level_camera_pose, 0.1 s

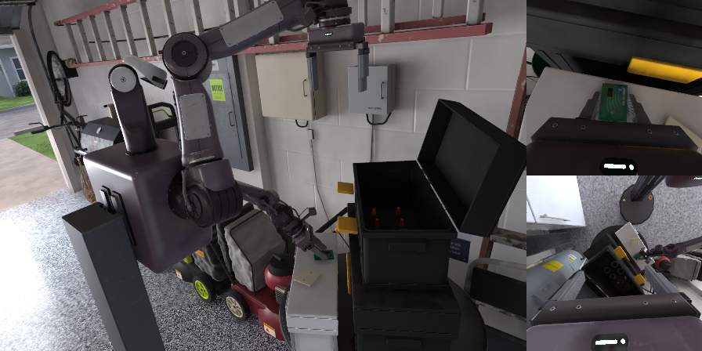R 147 128 769, 0 100 0, -73 0 68, 110. L 124 756 1036, 64 77 -5, -8 0 -100, 49. Camera 1749, -5 38 92, 99 12 0
R537532442500600500427500568110 L531689509564577495492500400049

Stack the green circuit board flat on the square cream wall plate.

L531689509564577495492500400045
